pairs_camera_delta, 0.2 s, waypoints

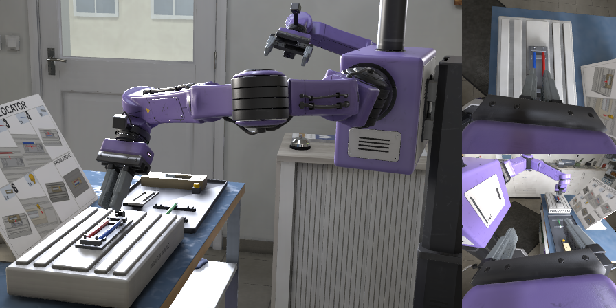R 150 -271 1776, -27 52 -81, -95 -28 13, 94. L -230 92 1238, -24 90 -37, -93 -11 35, 15. Camera 1364, 2 -97 -23

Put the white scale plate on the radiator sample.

R: position x=+0 y=+0 z=+0 rotation rx=+0.0 ry=+0.1 rz=+0.0 | L: position x=-2 y=-20 z=+36 rotation rx=-0.4 ry=+17.4 rz=+4.1 grip=+4
